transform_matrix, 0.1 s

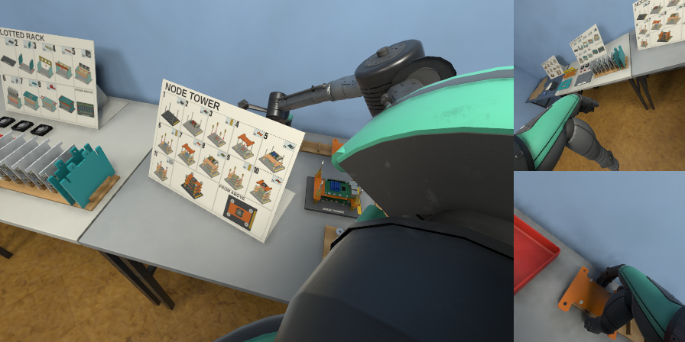R 499 -608 28, 1 -3 -100, 50 -87 3, 68, tips 15 5 124, 24 88 126, 6 88 125, -10 40 66, -22 39 60. L 383 372 313, 0 0 -100, -88 48 0, 96, tips 15 12 123, 21 -106 124, 4 -106 125, -13 -107 122, -28 -104 102. Base. Head -46 46. Camera 74 -58 595, 45 -50 -74, -72 -70 3
right matrix: 0.868 0.496 0.012 0.499 0.496 -0.868 -0.032 -0.608 -0.006 0.034 -0.999 0.028; gripper: 0.068; thumb: 0.015 0.005 0.124; index: 0.024 0.088 0.126; middle: 0.006 0.088 0.125; ring: -0.010 0.040 0.066; little: -0.022 0.039 0.060
left matrix: -0.475 -0.880 -0.001 0.383 -0.880 0.475 0.001 0.372 -0.001 0.001 -1.000 0.313; gripper: 0.096; thumb: 0.015 0.012 0.123; index: 0.021 -0.106 0.124; middle: 0.004 -0.106 0.125; ring: -0.013 -0.107 0.122; little: -0.028 -0.104 0.102
base: 0.000 0.000 0.000
head: -0.799 0.804

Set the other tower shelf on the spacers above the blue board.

right matrix: 0.868 0.496 0.012 0.499 0.496 -0.868 -0.033 -0.608 -0.006 0.034 -0.999 0.029; gripper: 0.065; thumb: 0.015 0.008 0.124; index: 0.024 0.086 0.126; middle: 0.006 0.085 0.125; ring: -0.010 0.041 0.066; little: -0.021 0.039 0.060
